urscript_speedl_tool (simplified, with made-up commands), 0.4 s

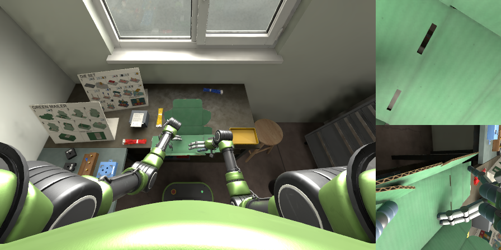R 47 874 289, -83 56 -4, -56 -83 -3, 88, tips 0 -53 145, 12 52 147, -12 52 147. L -143 951 346, 3 100 -5, -90 1 -43, 126, tips 0 100 129, 12 -98 131, -12 -99 131. Base. Head 0 62. Camera 1700, 0 88 47, 100 0 0

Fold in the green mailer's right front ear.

right: speedl(in_tool([-0.029, -0.007, -0.036, 0.00, 0.00, 0.00]), a=5)
right: rq_move(79)
right: set_thumb([0.000, 0.000, 0.000])
right: set_index([0.000, 0.000, 0.000])
right: set_middle([0.000, 0.000, 0.000])
left: speedl(in_tool([0.001, 0.000, 0.000, 0.00, 0.00, 0.00]), a=5)
left: rq_move(0)
left: set_thumb([0.000, 0.000, 0.000])
left: set_index([0.000, 0.000, 0.000])
left: set_middle([0.000, 0.000, 0.000])
set_base([0.000, 0.000, 0.000])
set_head([0.00, 0.00])
